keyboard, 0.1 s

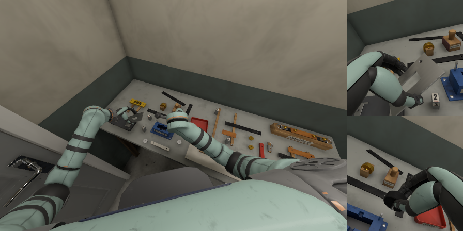R 4 507 344, -30 93 22, 52 -3 86, 10, tips 13 28 104, 18 50 105, 5 51 105. L -217 533 361, 50 87 -2, -4 0 -100, 51, tips 13 -8 105, 17 -71 105, 3 -71 105. Base. Head -12 53. Camera 645, 0 81 58, 100 -1 0

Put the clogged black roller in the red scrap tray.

R> d24 w3 i2 e1 j3 x10 L> x15
